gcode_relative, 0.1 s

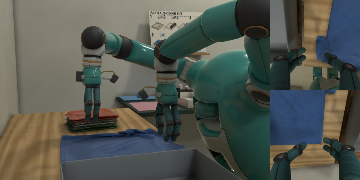R 573 29 150, 8 7 -99, -1 100 7, 45, tips 0 -32 146, 12 30 147, -12 30 147. L 371 143 109, 1 0 -100, 0 -100 0, 49, tips 0 34 146, 12 -33 146, -12 -33 147. Base. Camera 712 921 357, -30 -94 -14, -95 30 0

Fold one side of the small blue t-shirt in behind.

T1 G91 G1 X7.3 Y11.2 Z-6.3 A0.7 B-0.3 C0.0 S44.7
